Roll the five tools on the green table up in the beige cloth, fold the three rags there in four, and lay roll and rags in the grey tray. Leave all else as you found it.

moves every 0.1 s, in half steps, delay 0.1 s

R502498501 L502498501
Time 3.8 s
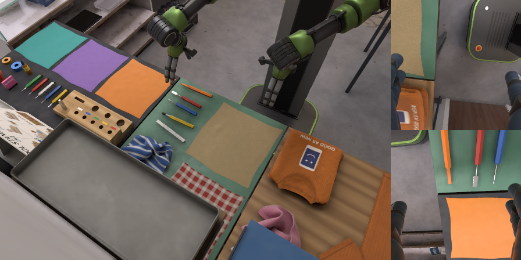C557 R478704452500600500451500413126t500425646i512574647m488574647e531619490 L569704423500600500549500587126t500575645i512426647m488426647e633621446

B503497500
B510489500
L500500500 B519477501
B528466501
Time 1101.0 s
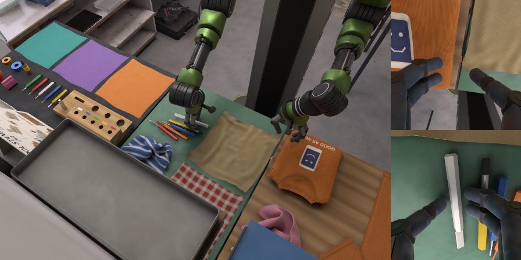C557 R493729405499600498458498409023t500480646i512519646m488519646e516640465 L573711378503600498413504549034t500527645i512475647m488475647e627642445

Rt500505500i500496500m500497500
Rt500506500i500495500m500496500
Rm500496500
Rt500506500i500495500m500496500
Rt500506500i500495500m500496500
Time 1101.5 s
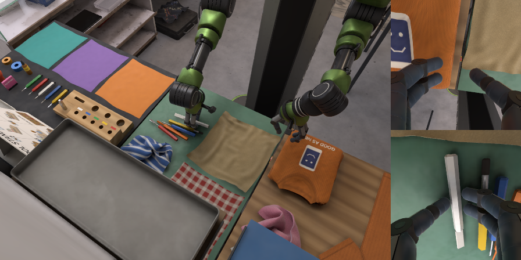C557 R493729405499600498458498409013t500485646i512515647m488516646e516640465 L573711378504600498413504549034t500527645i512475647m488475647e627642445

Rt500501500i500495500m500496500
Rt500503499i500498499m500499500
Rt500508496i500494497m500496498
Rt500513494i500491496m500493497
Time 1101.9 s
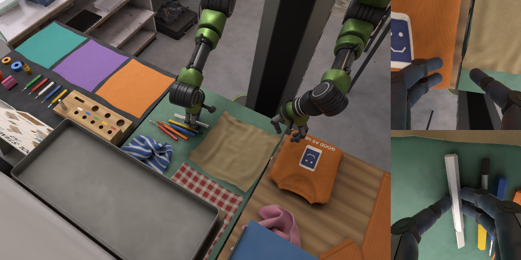C557 R493729405499600498458498409011t500486646i512514647m488514647e516640465 L573711378503600498413504549034t500527645i512475647m488475647e627642445

Rt500514494i500490496m500491496
hold
Ri500489496
Rt500512495
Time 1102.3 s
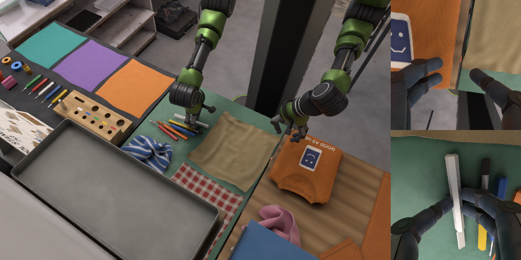C557 R493729405499600498458498409008t500488645i512514647m488514646e516640465 L573711378504600498413504549034t500527645i512475647m488475647e627642445

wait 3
R502484501496506502500
R502470501491510506500
R503462502487514508500
R507464500486514509500
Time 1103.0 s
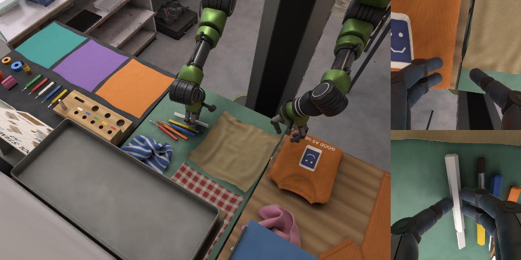C557 R493727405497600495455494411008t500488645i512514647m488514646e516641467 L573711378504600498413504549034t500527645i512475647m488475647e627642445

R521468489487512508500
R535474474488508506500
R558478454490504503500
R574480438490502503500
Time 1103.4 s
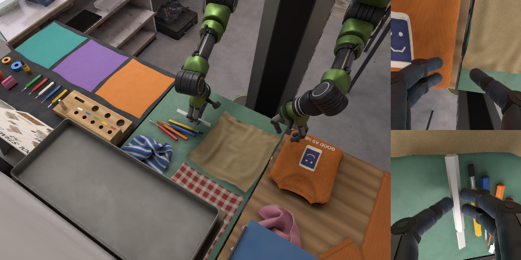C557 R498721401492599487449485415008t500488645i512513647m488514646e520642473 L573711378504600498413504549034t500527645i512475647m488475647e627642445

R587484428492502504500
R590490428492502504500
R590498428
R590504428500502497500
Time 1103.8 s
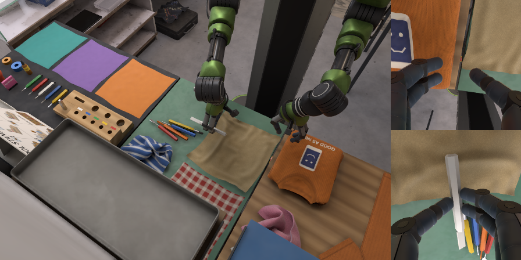C557 R513719388489598483449480416008t500488645i512513647m488514646e521641467 L573711378504600498413504549034t500527645i512475647m488475647e627642445

R590512428505502496500
R586516430506502495500
R573520440506502495500
R557520455506502495500
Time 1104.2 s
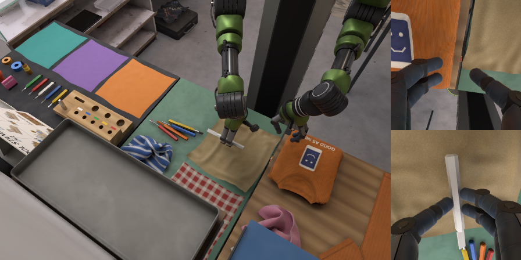C557 R528722376491599486447484417008t500488645i512513647m488514646e524636451 L573711378504600498413504549034t500527645i512475647m488475647e627642445

R536520472506502495500
R518518486506502495500
R508518493508500493500
R502518497508500493500
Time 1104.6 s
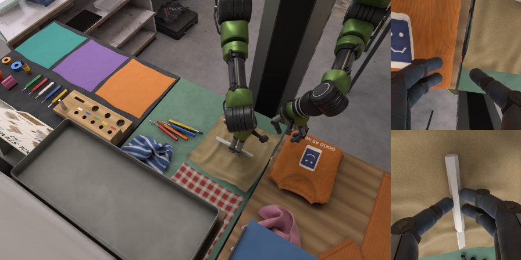C557 R533726372493599491446489416008t500488645i512513647m488514646e525631441 L573711378503600498413504549034t500527645i512475647m488475647e627642445

R501516496508500493500
R500516500506500495500
hold
R500504503
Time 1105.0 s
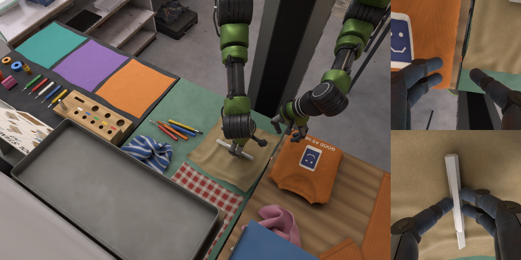C557 R533729372497600495446494416008t500488645i512513647m488514646e525627434 L573711378503600498413504549034t500527645i512475647m488475647e627642445

hold
hold
hold
Rt500508497i500492497m500493497
Rt500503499i500497499m500497499
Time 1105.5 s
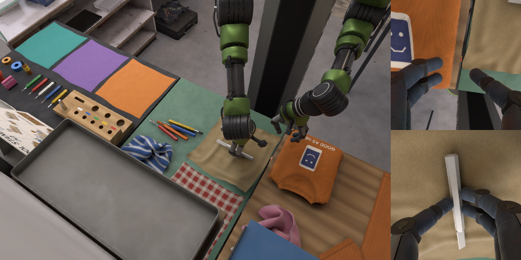C557 R533729372497600495446494416008t500488645i512513647m488514646e525627433 L573711378503600498413504549034t500527645i512475647m488475647e627642445

Rt500499500i500501500m500501500
Rt500498500i500502500m500502500
Rt500497500i500503500m500504500
Rt500496500i500504500m500504500
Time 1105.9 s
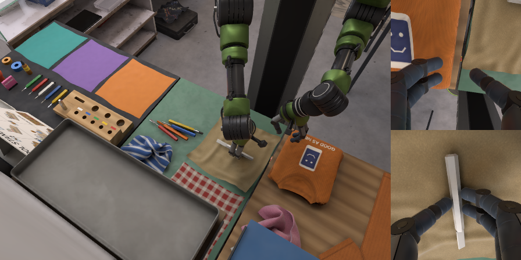C557 R533729372497600495446494416012t500486646i512515647m488515646e525627433 L573711378503600498413504549034t500527645i512475647m488475647e627642445

Rt500496500i500503500m500503500
Rt500496500m500501500
hold
hold
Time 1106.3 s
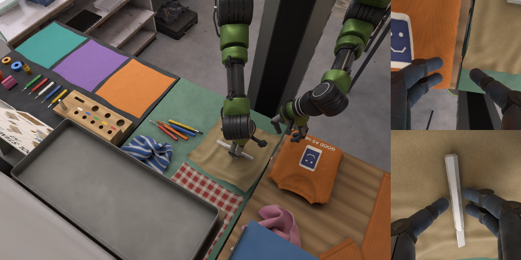C557 R533729372497600495446494416020t500482646i512518647m488519646e525627433 L573711378503600498413504549034t500527645i512475647m488475647e627642445

hold
R501484506
R501472508
R500462510
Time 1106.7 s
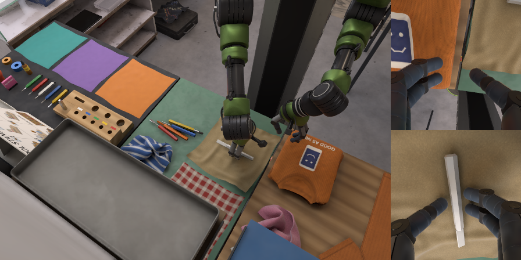C557 R533728372497600495446494416021t500481646i512518647m488519646e525629436 L573711378503600498413504549034t500527645i512475647m488475647e627642445

R496464512
R478466519495498504500
R455470529491498506500
R424474548486496509500
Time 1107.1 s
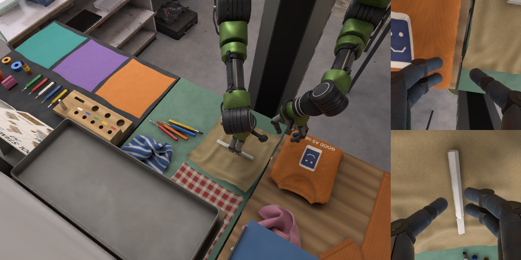C557 R531722374496600494447493416021t500481646i512518647m488519646e524634445 L573711378503600498413504549034t500527645i512475647m488475647e627642445

R401478561483496510500
R388482568483494510500
R386486567486494509500
R396492561492494507500
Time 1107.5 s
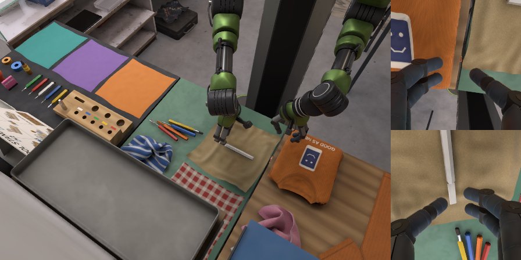C557 R517718382492599485449483416021t500481646i512518647m488519646e521639459 L573711378503600498413504549034t500527645i512475647m488475647e627642445

R406500554500494503500
R415506549506494499500
R421508545510492497500
R425512546510492497500
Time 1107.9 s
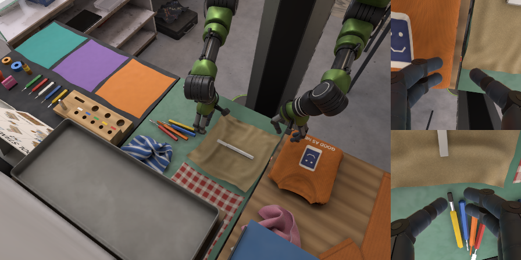C557 R498718392492598483453481414021t500481646i512518647m488519646e518641468 L573711378503600498413504549034t500527645i512475647m488475647e627642445

R428514546510492497500
R432520544510492497500
R437522540510492497500
R457516527
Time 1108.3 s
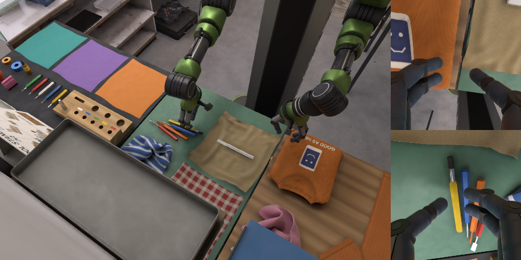C557 R487720399495599487456486411021t500481646i512518647m488519646e516641467 L573711378503600498413504549034t500527645i512475647m488475647e627642445

hold
hold
hold
hold
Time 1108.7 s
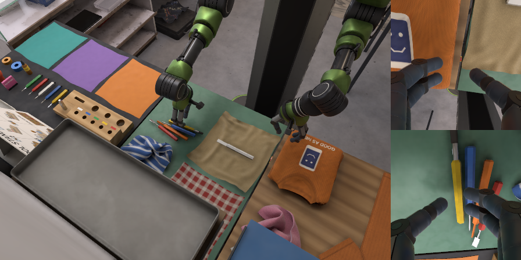C557 R482722403496599490458489410021t500481646i512518647m488519646e514640466 L573711378504600498413504549034t500527645i512475647m488475647e627642445

R500508503503500500500
R502516504505502496500
R502522504508502496500
R503520502508502496500
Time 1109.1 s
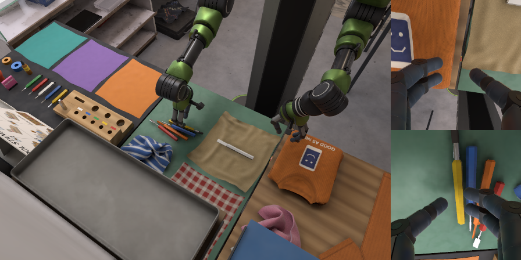C557 R482724403496600492458491410021t500481646i512518647m488519646e513640464 L573711378503600498413504549034t500527645i512475647m488475647e627642445

R502516504
R502512504504500498500
R502510507
R504508505503500500500
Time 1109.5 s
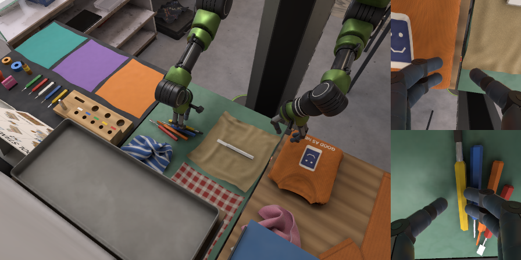C557 R482727403498600495457495410021t500481646i512518647m488519646e512639462 L573711378504600498413504549034t500527645i512475647m488475647e627642445

R504508505503500500500
R502510507
R504510508504500498500
R504512508i500499500m500499501
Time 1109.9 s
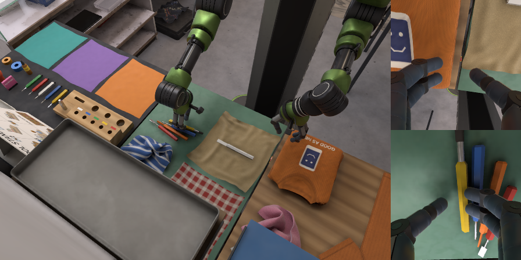C557 R482728403498600497457496410021t500481646i512519646m488519646e511639461 L573711378503600498413504549034t500527645i512475647m488475647e627642445

hold
hold
Rm500498501
R504510511
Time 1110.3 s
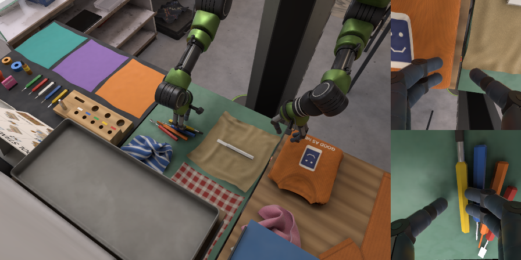C557 R482728403498600497457497410022t500481646i512519646m488519646e511639461 L573711378503600498413504549034t500527645i512475647m488475647e627642445

Ri500498501
hold
Rm500497500
Rt500505500i500499500m500499500
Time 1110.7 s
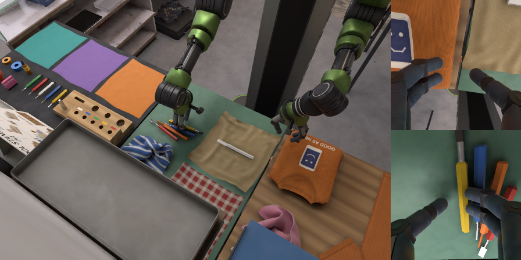C557 R482728404498600497457496410022t500481646i512520647m488520647e511639461 L573711378503600498413504549034t500527645i512475647m488475647e627642445

R504512508i500499500
Rt500505500i500501500
Rt500505500i500500501m500499500
Rt500505500i500501500m500500501
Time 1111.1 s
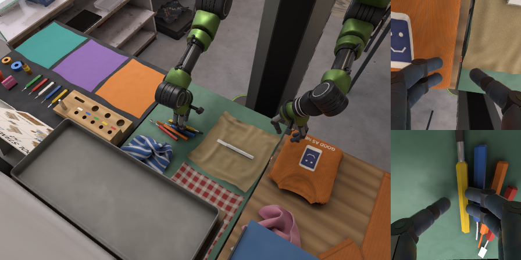C557 R482728404498600497457496410017t500486646i512520646m488520646e511639461 L573711378503600498413504549034t500527645i512475647m488475647e627642445

Rt500505500m500500501
Rt500505500
Rt500505500i500501501
Rt500502499i500499501m500498500
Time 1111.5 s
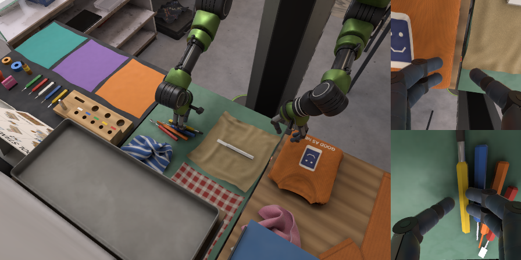C557 R482728404498600497457497410012t500491646i512521646m488521646e511639461 L573711378503600498413504549034t500527645i512475647m488475647e627642445

Rt500503498i500497500m500496499
Rt500502498
hold
hold
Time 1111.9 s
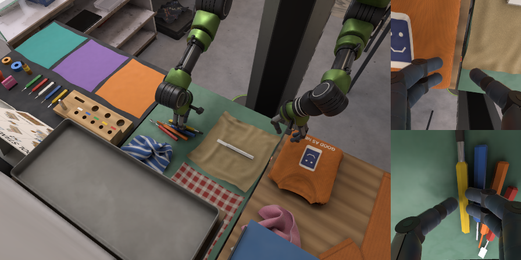C557 R482728403498600497457496410008t500495644i512520645m488520646e511639461 L573711378503600498413504549034t500527645i512475647m488475647e627642445

hold
hold
hold
hold
hold
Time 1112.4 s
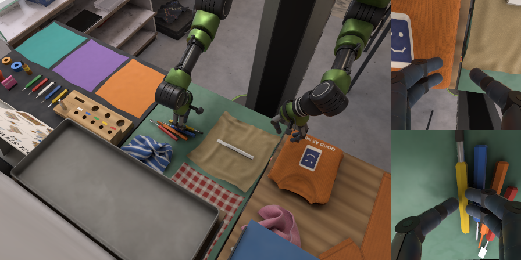C557 R482728403498600497457496410007t500495644i512520645m488520646e511639461 L573711378503600498413504549034t500527645i512475647m488475647e627642445

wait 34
R504510508
hold
R502510507
hold
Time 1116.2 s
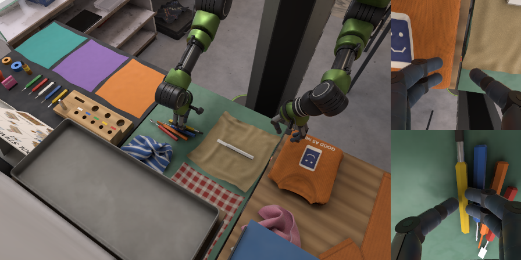C557 R482728403498600497457497410007t500495644i512519645m488519645e511639460 L573711378503600498413504549034t500527645i512475647m488475647e627642445

hold
hold
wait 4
R504506508
R502500507t500498500
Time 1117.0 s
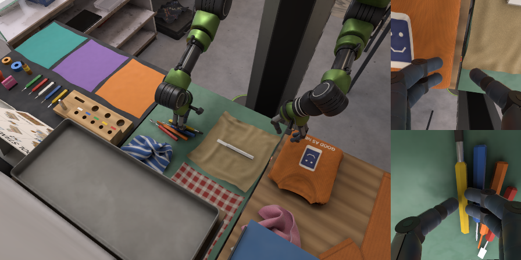C557 R482728403498600497457497410007t500495644i512519645m488519645e511639460 L573711378503600498413504549034t500527645i512475647m488475647e627642445

R501496506t500492501i500499501m500498501
R500494503t500487502m500499501
Rt500487502m500500501
R502496501t500492501i500500501
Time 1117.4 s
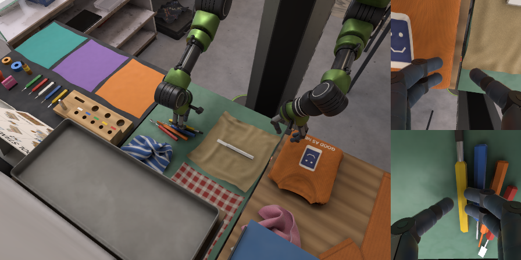C557 R482727404499600498457498410017t500484645i512519646m488518646e511639460 L573711378504600498413504549034t500527645i512475647m488475647e627642445

hold
hold
hold
R502500504
R504500508
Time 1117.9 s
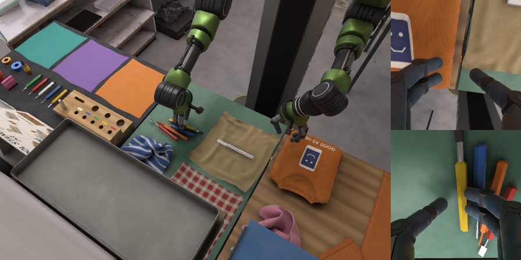C557 R482727404499600498457498410021t500481645i512519647m488519647e511639460 L573711378504600498413504549034t500527645i512475647m488475647e627642445

R506500512
R506500512
R506502512i500499499
R506502512
